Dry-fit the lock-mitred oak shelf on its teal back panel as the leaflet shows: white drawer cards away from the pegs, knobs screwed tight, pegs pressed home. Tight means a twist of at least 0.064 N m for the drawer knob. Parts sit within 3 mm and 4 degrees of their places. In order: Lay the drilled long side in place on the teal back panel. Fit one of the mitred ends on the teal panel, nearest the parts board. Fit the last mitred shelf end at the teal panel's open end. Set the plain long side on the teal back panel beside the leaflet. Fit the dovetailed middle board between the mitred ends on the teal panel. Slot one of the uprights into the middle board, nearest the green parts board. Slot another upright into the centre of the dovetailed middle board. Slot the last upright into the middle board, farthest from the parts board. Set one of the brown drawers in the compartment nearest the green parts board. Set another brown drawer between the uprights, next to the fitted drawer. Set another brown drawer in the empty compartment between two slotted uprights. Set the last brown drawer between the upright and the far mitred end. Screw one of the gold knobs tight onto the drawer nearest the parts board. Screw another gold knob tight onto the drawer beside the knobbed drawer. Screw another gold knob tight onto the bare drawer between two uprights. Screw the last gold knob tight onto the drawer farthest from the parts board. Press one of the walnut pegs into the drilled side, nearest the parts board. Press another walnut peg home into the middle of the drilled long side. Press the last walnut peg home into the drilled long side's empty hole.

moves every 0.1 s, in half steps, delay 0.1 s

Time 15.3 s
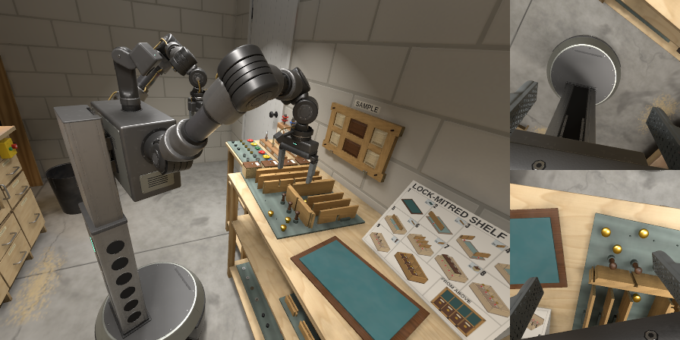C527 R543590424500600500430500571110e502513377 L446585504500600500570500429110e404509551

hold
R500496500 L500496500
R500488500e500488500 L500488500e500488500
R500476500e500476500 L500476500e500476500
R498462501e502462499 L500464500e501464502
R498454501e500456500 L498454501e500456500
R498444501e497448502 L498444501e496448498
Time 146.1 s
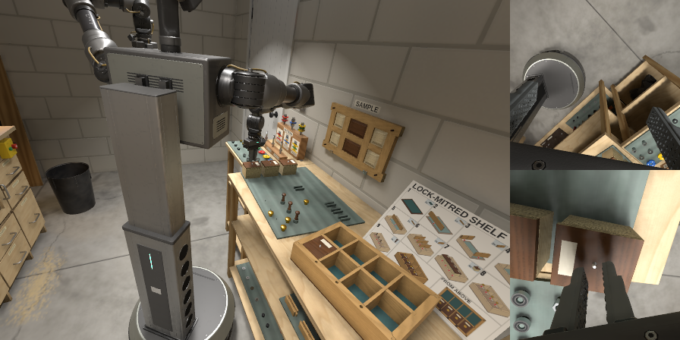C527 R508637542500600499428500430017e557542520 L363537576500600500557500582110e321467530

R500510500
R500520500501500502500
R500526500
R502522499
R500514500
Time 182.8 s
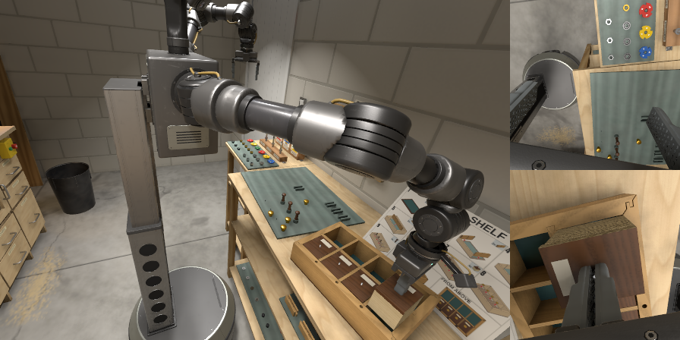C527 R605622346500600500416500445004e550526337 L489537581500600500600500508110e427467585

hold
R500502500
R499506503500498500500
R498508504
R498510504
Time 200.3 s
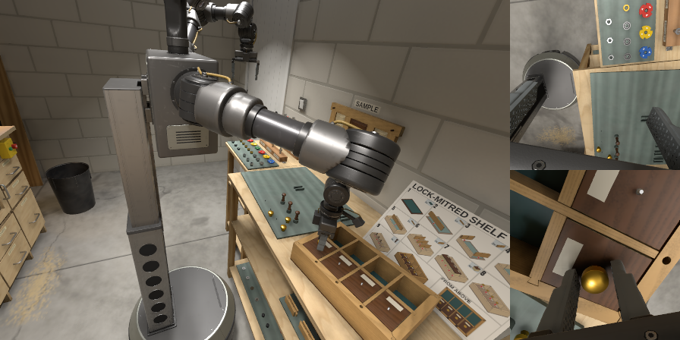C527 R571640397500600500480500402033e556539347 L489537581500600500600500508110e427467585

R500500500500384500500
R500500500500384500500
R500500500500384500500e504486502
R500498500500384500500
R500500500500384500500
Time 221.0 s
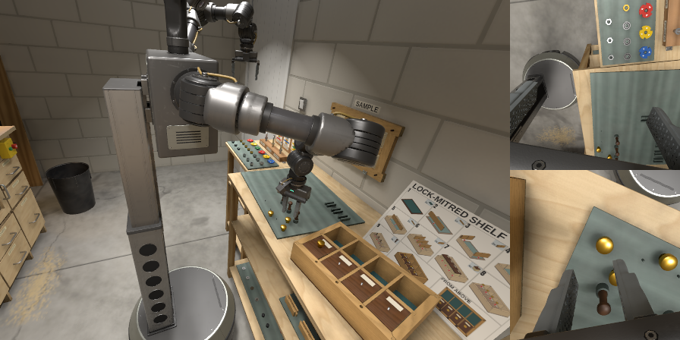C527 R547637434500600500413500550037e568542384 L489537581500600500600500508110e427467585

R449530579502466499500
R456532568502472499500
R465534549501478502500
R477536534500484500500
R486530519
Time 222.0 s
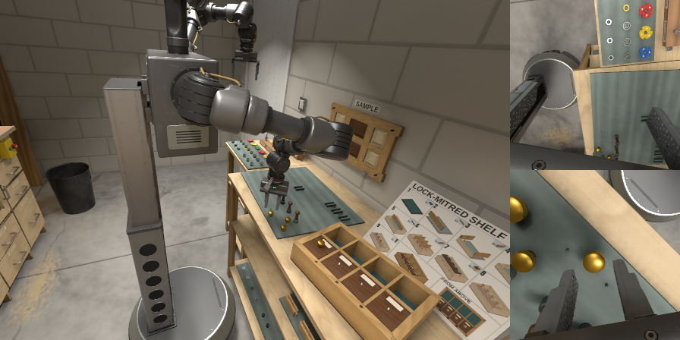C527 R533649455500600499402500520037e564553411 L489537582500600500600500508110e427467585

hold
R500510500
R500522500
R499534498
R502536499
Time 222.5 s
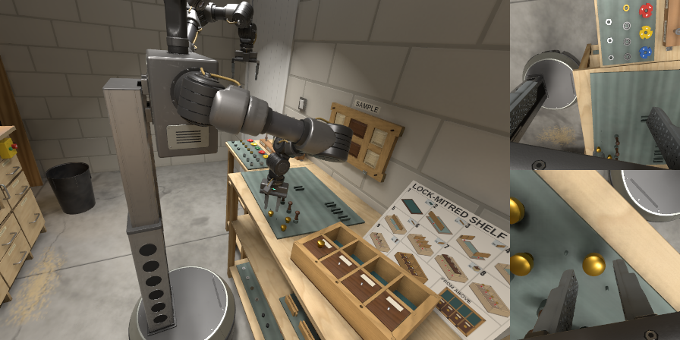C527 R533652455500600499402500521037e564555411 L489537582500600500600500508110e427467585

R502534499502500499500
R500530500
R499518498
hold
hold
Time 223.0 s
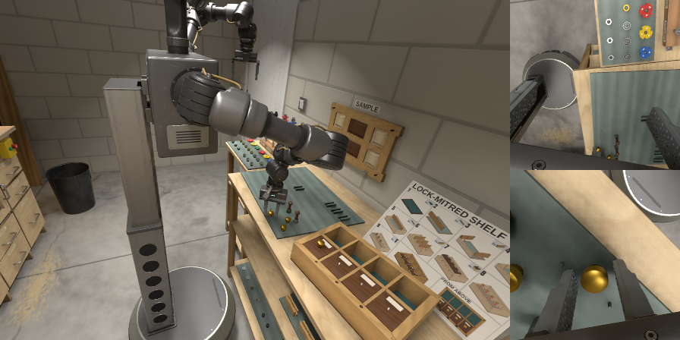C527 R533659455500600500402500521037e562560410 L489537581500600500600500508110e427467585

R500500500500500500484
hold
hold
hold
R499496498
R500480500e506480506
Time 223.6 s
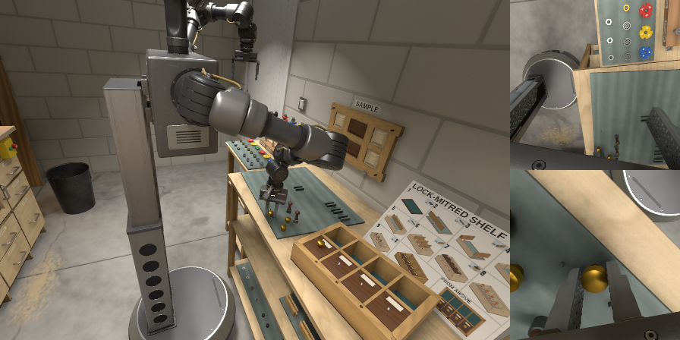C527 R533659455500600500402500521024e562560410 L489537581500600500600500508110e427467585

R500458500
R503438498500498500500
R507428488498496501500
R519434471500490500500
R533446449500482500500
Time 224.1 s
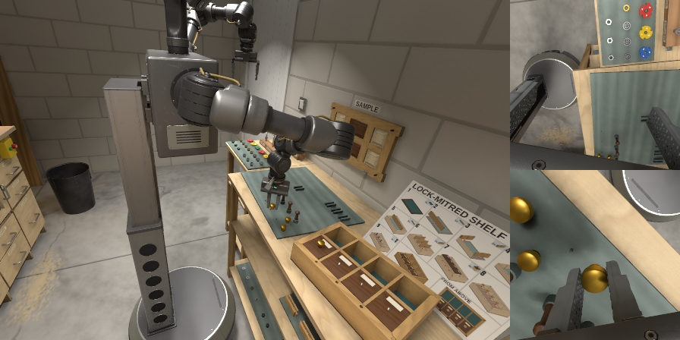C527 R534646454500600500402500519024e565552410 L489537582500600500600500508110e427467585

R547460426500472500500
R557464412498468501500e511454394
R562470401498464501500e504456380
R564472400500464500500e494456379
R564472400500462500500
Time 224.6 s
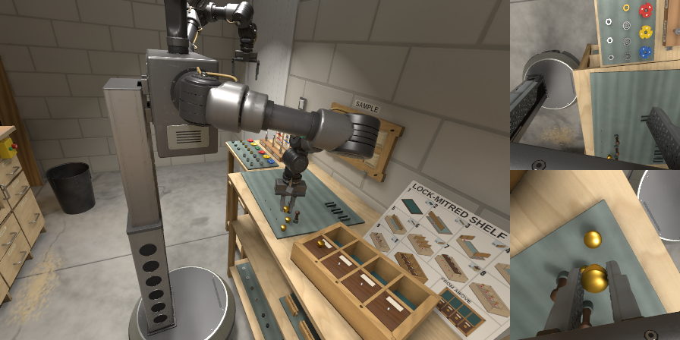C527 R546637434500600500400500494024e568541388 L489537581500600500600500508110e427467585

R565472399500462500500
R565474399500462500500
R567474398500462500500
R567474398499462498500e461470406
R567478398499462498500e461472416
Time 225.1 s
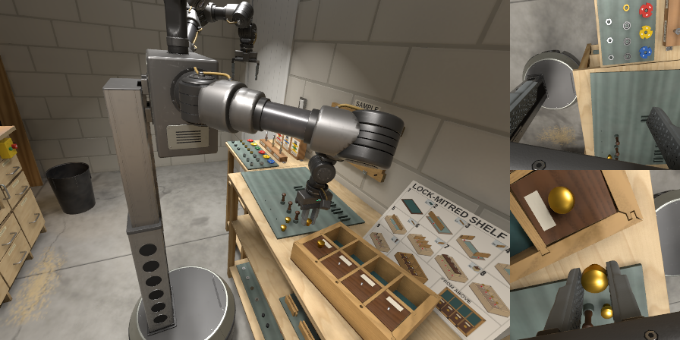C527 R563630410499600500407500463024e562533359 L489537581500600500600500508110e427467585

R564486398500462500500e459480424
R564494398500460500500e460488433
R561514404500464500500
R555532416499468498500
R537544444499478498500
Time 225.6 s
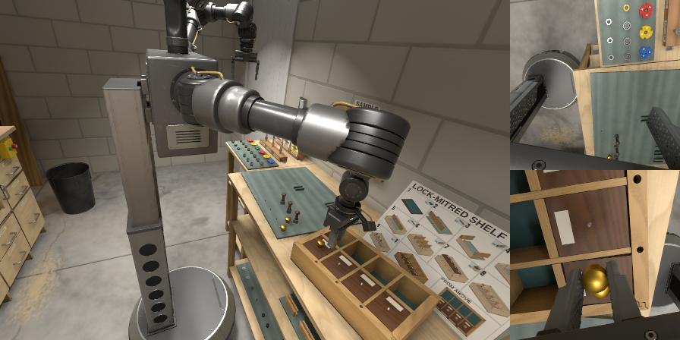C527 R578630386499600501423500436024e553529341 L488537581500600500600500508110e427467585

R519544471499488498500
R506530491
hold
hold
hold
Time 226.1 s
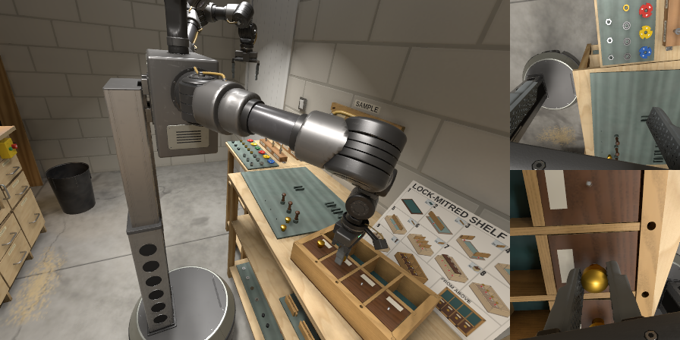C527 R582637380500600500428500431024e552532340 L489537582500600500600500508110e427467585

R500498500500498500500
hold
hold
hold
R500502500500492500500
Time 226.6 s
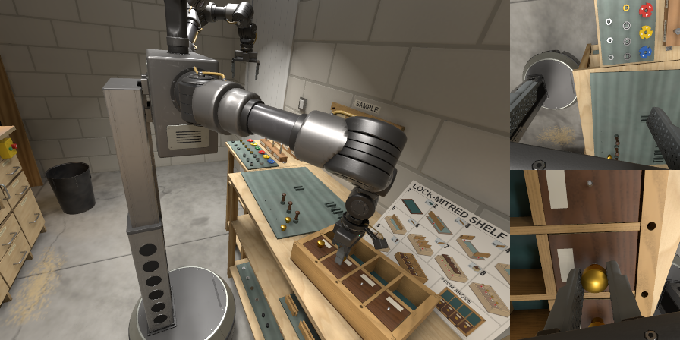C527 R582637380500600500429500430024e552532340 L489537581500600500600500508110e427467585

R500506500500478500500
R500512500500464500500
R500512500500460500500
R500512500500458500500
R498512501500460500500e501514502
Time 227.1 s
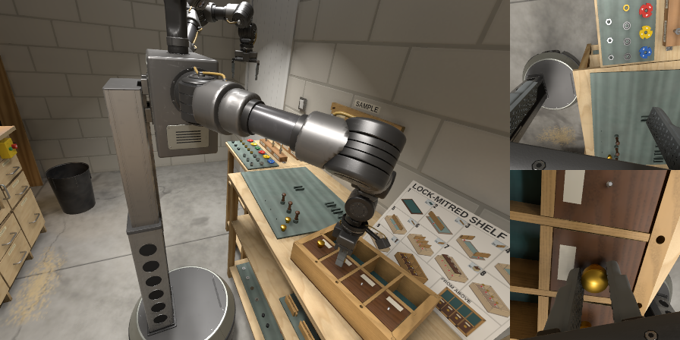C527 R582639380500600500447500415024e553533341 L489537581500600500600500508110e427467585

R498510501500468500500
R499504498500482500500
R500500500500506500500
hold
hold
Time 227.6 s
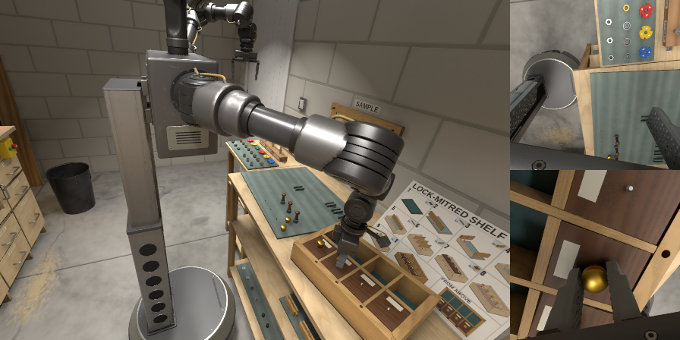C527 R582640380500600500459500409024e553534341 L489537581500600500600500508110e427467585

hold
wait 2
R499500498500542500500
R499500498500584500500
R499500498500612500500e498504497
R500500500500614500500
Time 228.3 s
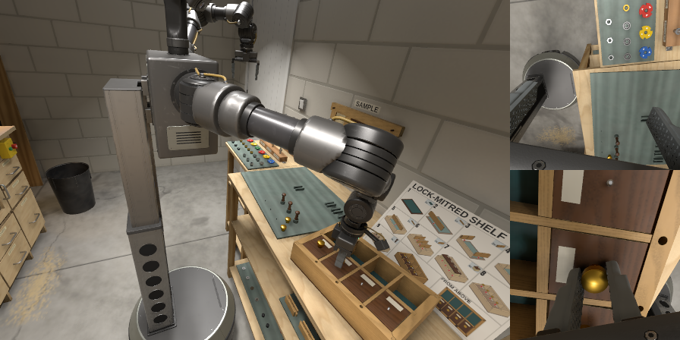C527 R582640380500600500436500423024e552536340 L489537581500600500600500508110e427467585

R500500500500616500500
R500500500500616500500
R500500500500616500500
R500500500500614500500e495508496
R500498500500614500500
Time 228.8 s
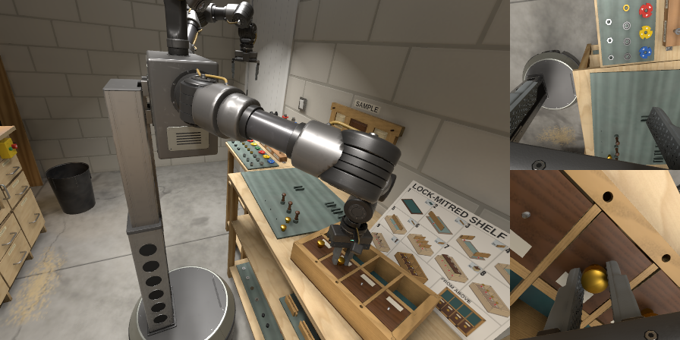C527 R582640380500600500400500509024e551538339 L489537581500600500600500508110e427468585

R500500500500616500500
R500500500500616500500e499504498
R500498500500614500500
R500498500500616500500
R500498500500616500500
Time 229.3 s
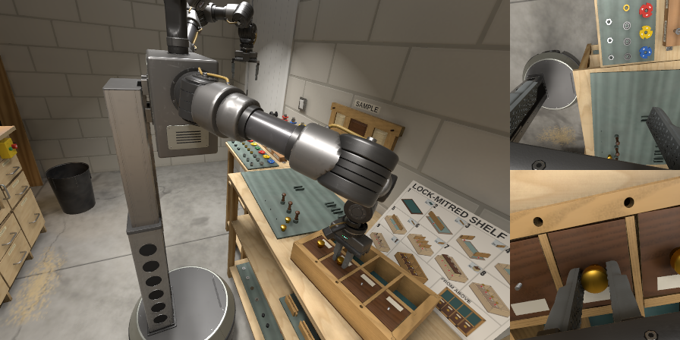C527 R582640380500600500451500587024e551539339 L489537581500600500600500508110e427467585

R500500500500616500500
R500500500500608500500
R500498500500572500500
R500498500500534500500
hold
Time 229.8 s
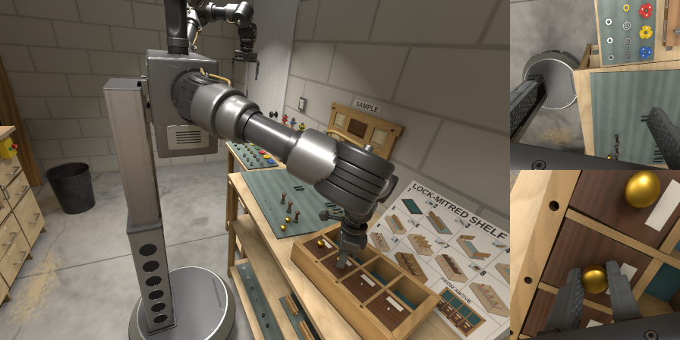C527 R582640380500600500536500593024e549542338 L489537581500600500600500508110e427467585

hold
hold
R499500498500500500510
R500500500500500500509
hold
hold
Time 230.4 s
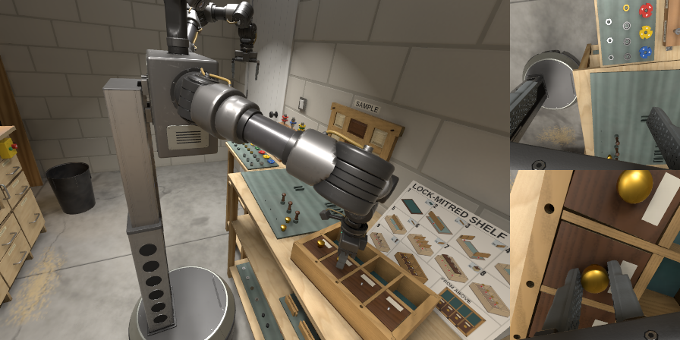C527 R582640380500600500539500592033e549542338 L489537581500600500600500508110e427467585

hold
hold
R497500499500476500500e504490502
R497500499500434500500
R500498500500400500500
R500498500500386500500
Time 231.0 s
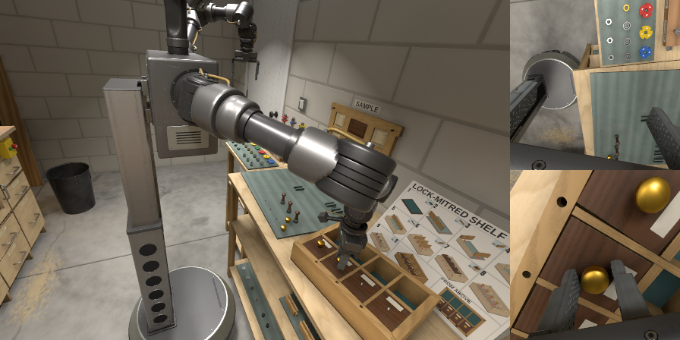C527 R582640380500600500513500599033e550541338 L489537581500600500600500508110e427467585

R500500500500384500500
R500500500500382500500
R500500500500382500500e506484506
R500500500500384500500
R500498500500382500500
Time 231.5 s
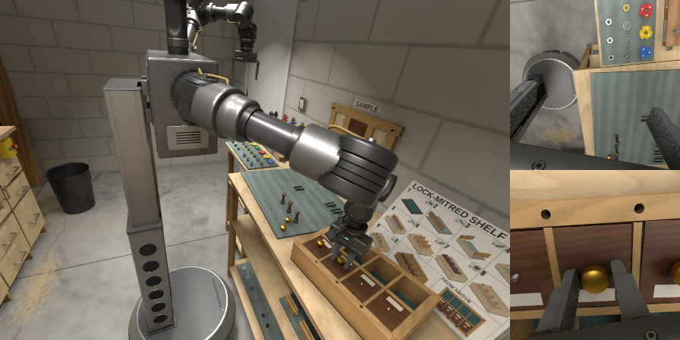C527 R582640380500600500425500566033e551539339 L489537581500600500600500508110e427467585

R500500500500382500500
R500500500500382500500
R500500500500384500500
R500498500500384500500e506484506
R500500500500384500500
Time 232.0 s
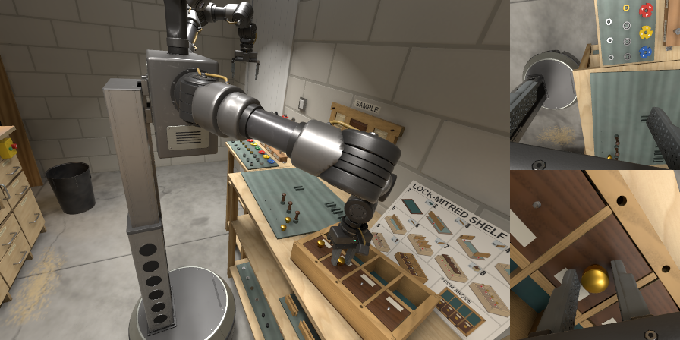C527 R582640380500600500404500473033e551537339 L489537581500600500600500508110e427467585

R500500500500384500500
R498500501500384500500
R498500501500384500500
R500500500500384500500
R500498500500382500500
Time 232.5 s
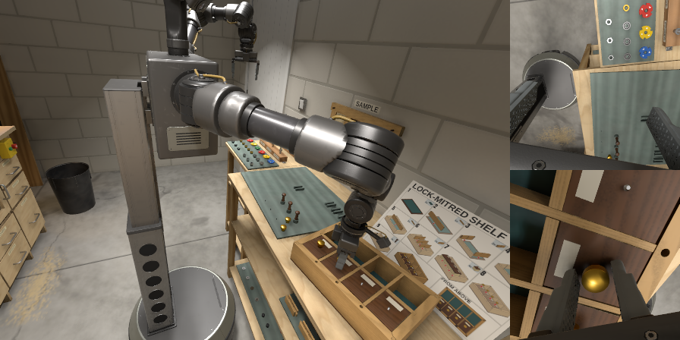C527 R582640380500600500468500405033e552535341 L489537581500600500600500508110e427468585

R500498500500382500500
R500500500500384500500
R500500500500384500500e498502497 Le501500502
R500500500500384500500
R499500498501384502500
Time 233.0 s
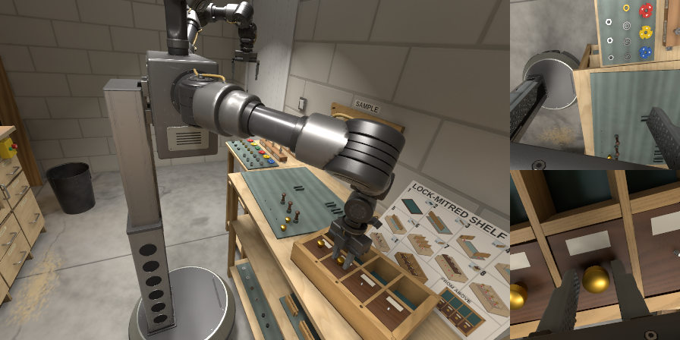C527 R582640380500600500562500421033e553534341 L489537581500600500600500508110e427468585

R500500500501382502500
R500500500500382500500e498504497 Le501500502
R500500500500384500500
R499500498500384500500
R500500500500382500500
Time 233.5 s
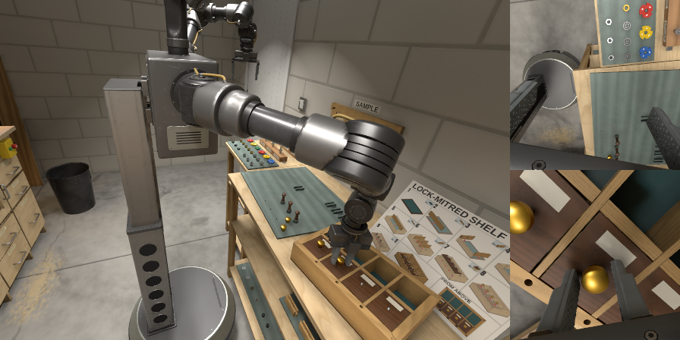C527 R582640380500600500600500508033e553534341 L489537581500600500600500508110e427468585

R500500500500384500500
R500500500500408500500
R500498500500448500500
hold
hold
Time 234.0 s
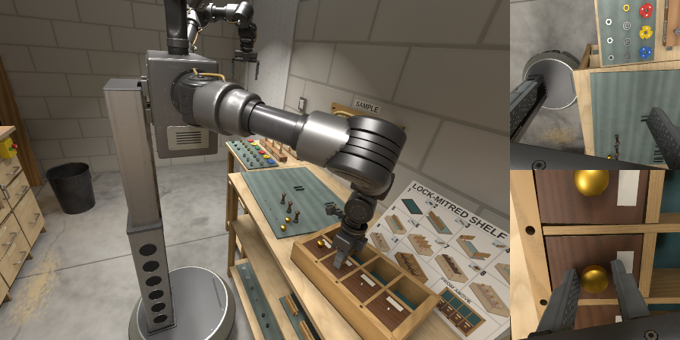C527 R582640380500600500570500572033e553532342 L489537581500600500600500508110e427468585

hold
R500500500500500500488
hold
hold
hold
R500500500500524500500
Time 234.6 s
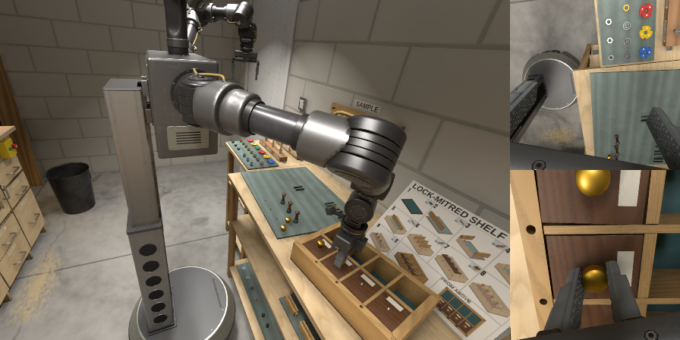C527 R582640380500600500570500572024e553532342 L489537581500600500600500508110e427468585

R500500500500566500500e500502500
R500500500500600500500
R500500500500614500500
R500500500500618500500
R500500500500618500500 L500500500
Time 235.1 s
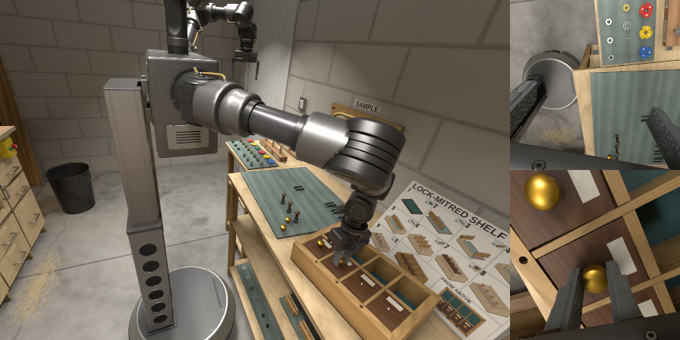C527 R582640380500600500597500524024e553534341 L489537581500600500600500508110e427467585

R500500500500618500500
R500502500500618500500e498508497
R500502500500616500500
R500502500500616500500
R500502500500616500500
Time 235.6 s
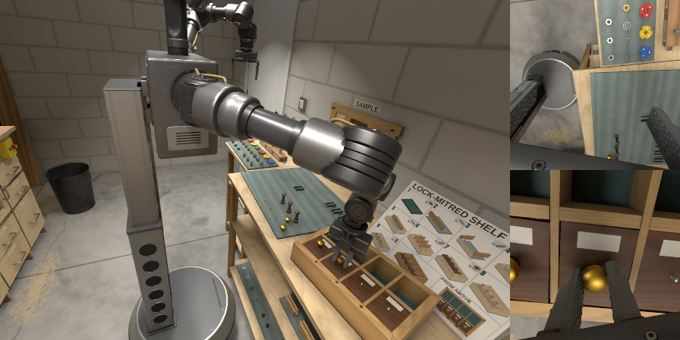C527 R582640380500600500573500432024e552536340 L488537582500600500600500508110e427468585

R500502500500618500500
R500502500500616500500e495508496
R500502500500616500500
R500502500500616500500
R500502500500616500500e500504500
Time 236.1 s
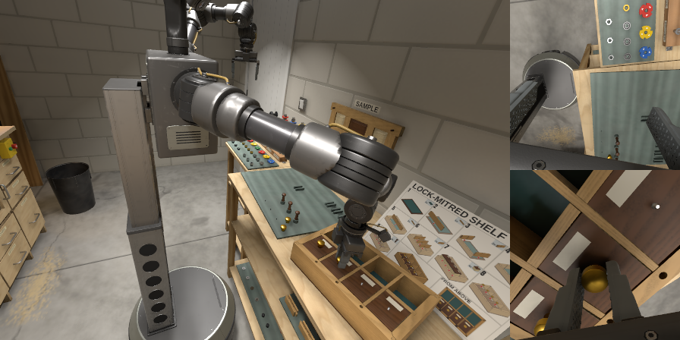C527 R582640380500600500484500401024e551539339 L489537581500600500600500508110e427467585

R500502500500600500500
R500502500500574500500
R500502500500550500500
R500502500500540500500
R500502500500538500500
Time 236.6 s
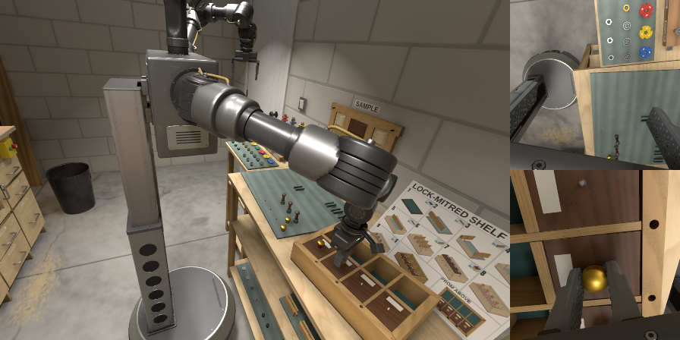C527 R582640380500600500421500438024e550540338 L489537581500600500600500508110e427468585

R500502500500538500500
R500502500500554500500
R500502500500582500500
R500502500500606500500
R499502498500614500500
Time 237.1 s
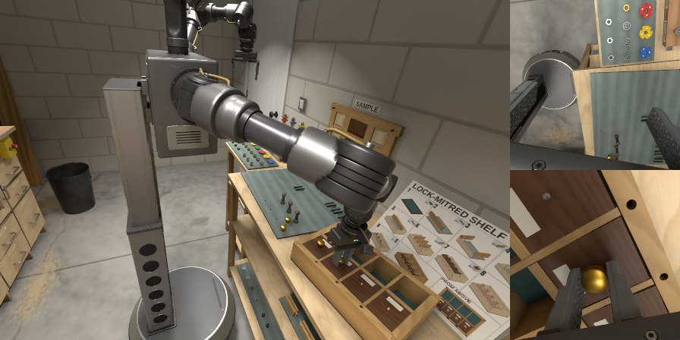C527 R582640380500600500402500478024e550541338 L489537581500600500600500508110e427468585

R500502500500616500500e500502500
R500502500500616500500
R500502500500618500500
R500502500500616500500
R500502500500600500500
